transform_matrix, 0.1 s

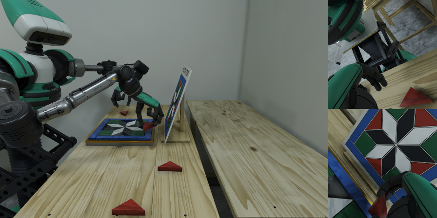R 587 -151 880, -4 4 -100, 93 36 -3, 36, tips 15 23 124, 24 72 125, 6 75 125, -10 42 56, -22 42 51. L 422 169 872, 0 -1 -100, 97 25 0, 42, tips 15 -19 124, 24 -76 125, 6 -75 126, -10 -40 66, -21 -39 60. Base. Camera 652 -926 1155, -1 96 -27, 100 1 0
right matrix: -0.361 0.932 -0.044 0.587 0.931 0.363 0.038 -0.151 0.051 -0.028 -0.998 0.880; gripper: 0.036; thumb: 0.015 0.023 0.124; index: 0.024 0.072 0.125; middle: 0.006 0.075 0.125; ring: -0.010 0.042 0.056; little: -0.022 0.042 0.051
left matrix: -0.246 0.969 0.001 0.422 0.969 0.246 -0.010 0.169 -0.010 -0.002 -1.000 0.872; gripper: 0.042; thumb: 0.015 -0.019 0.124; index: 0.024 -0.076 0.125; middle: 0.006 -0.075 0.126; ring: -0.010 -0.040 0.066; little: -0.021 -0.039 0.060
base: 0.000 0.000 0.000

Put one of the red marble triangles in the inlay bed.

right matrix: -0.576 0.815 -0.058 0.575 0.813 0.579 0.062 -0.114 0.084 -0.011 -0.996 0.878; gripper: 0.021; thumb: 0.016 0.035 0.122; index: 0.023 0.067 0.124; middle: 0.006 0.067 0.123; ring: -0.010 0.043 0.056; little: -0.021 0.041 0.051
left matrix: -0.067 0.998 -0.004 0.421 0.998 0.067 0.003 0.196 0.003 -0.003 -1.000 0.862; thumb: 0.015 -0.018 0.124
